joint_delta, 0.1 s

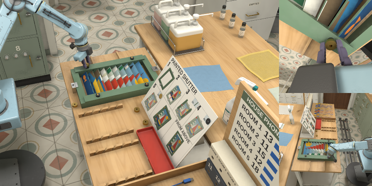R joints -48 48 -52 101 26 52 12, 586 106 907, 13 -14 -98, -71 -71 0, 26. Torso joints 495. Base. Camera 329 -1312 1968, 28 69 -67, 93 -36 2

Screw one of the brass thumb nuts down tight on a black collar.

R497509490495501512525474 B500500500
